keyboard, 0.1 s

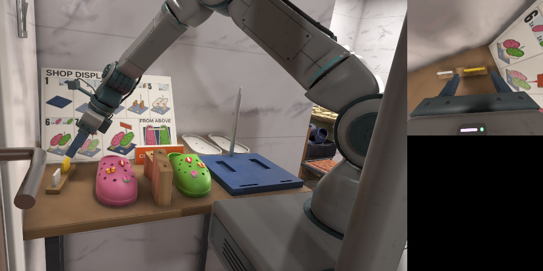R -318 279 745, -48 87 -7, -15 0 99, 74. Camera 1159, 3 27 96, 99 -11 0

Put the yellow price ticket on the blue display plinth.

> a4 f8 q1
